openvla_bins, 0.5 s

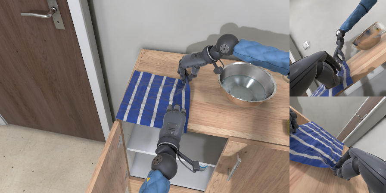R 164 -67 967, -4 64 77, -94 -29 20, 0, tips 16 42 124, 24 52 125, 6 50 125, -13 47 121. L 118 76 843, 17 -9 98, -14 98 12, 15, tips 17 -31 123, 25 -63 125, 6 -62 124, -14 -63 121. Camera 1513, -2 -66 -75

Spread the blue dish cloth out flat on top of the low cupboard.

130 129 128 127 129 127 1 128 128 128 128 128 128 128 128 128 128 128 128 129 128 128 128 128 128 78 128 128 128 128 128 128 128 128 128 128 128 128
